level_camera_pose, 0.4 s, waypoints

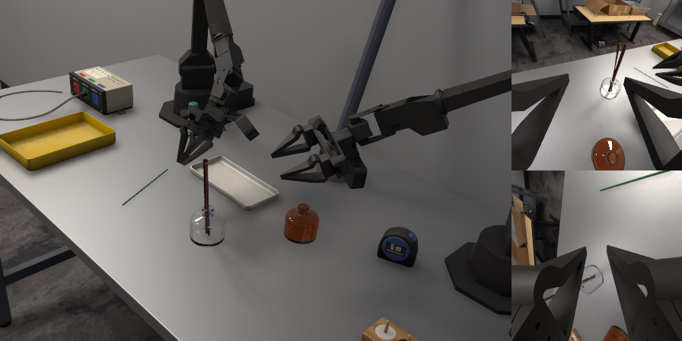R -114 622 1132, -43 76 -48, 26 61 75, 24. L 80 532 964, -89 42 -17, -23 -9 97, 66. Camera 729, 3 49 87, 100 -6 0
R471656533457576452526561575024 L520633491411542483477491597066

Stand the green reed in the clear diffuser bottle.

R462661543469591472585540535024 L520633491411542482477491597066
